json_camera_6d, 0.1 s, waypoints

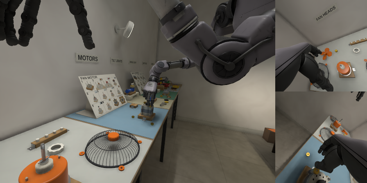R 89 75 833, -6 98 20, -36 16 -92, 29, tips 16 26 124, 22 68 125, 5 70 125, -11 40 64, -27 38 58. L -143 -88 223, -5 98 20, 100 4 5, 96, tips 15 12 123, 26 -105 124, 5 -106 125, -16 -106 122, -40 -102 103. Base. Camera 360, 5 -98 -20
{"right": {"position": [0.089, 0.075, 0.833], "rotation": [0.933, 0.123, -0.339, -0.356, 0.164, -0.920], "gripper": 0.029, "thumb": [0.016, 0.026, 0.124], "index": [0.022, 0.068, 0.125], "middle": [0.005, 0.070, 0.125], "ring": [-0.011, 0.040, 0.064], "little": [-0.027, 0.038, 0.058]}, "left": {"position": [-0.143, -0.088, 0.223], "rotation": [-0.041, -0.202, 0.979, 0.998, 0.042, 0.051], "gripper": 0.096, "thumb": [0.015, 0.012, 0.123], "index": [0.026, -0.105, 0.124], "middle": [0.005, -0.106, 0.125], "ring": [-0.016, -0.106, 0.122], "little": [-0.040, -0.102, 0.103]}, "base": [0.000, 0.000, 0.000]}

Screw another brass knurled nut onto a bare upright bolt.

{"right": {"position": [0.086, 0.134, 0.817], "rotation": [0.972, 0.099, -0.213, -0.228, 0.178, -0.957], "gripper": 0.031, "thumb": [0.016, 0.024, 0.124], "index": [0.023, 0.070, 0.125], "middle": [0.005, 0.071, 0.125], "ring": [-0.011, 0.040, 0.065], "little": [-0.027, 0.038, 0.058]}, "left": {"position": [-0.143, -0.088, 0.223], "rotation": [-0.041, -0.202, 0.979, 0.998, 0.042, 0.050], "gripper": 0.096, "thumb": [0.015, 0.012, 0.123], "index": [0.026, -0.105, 0.124], "middle": [0.005, -0.106, 0.125], "ring": [-0.016, -0.106, 0.122], "little": [-0.040, -0.102, 0.103]}, "base": [0.000, 0.001, 0.000]}
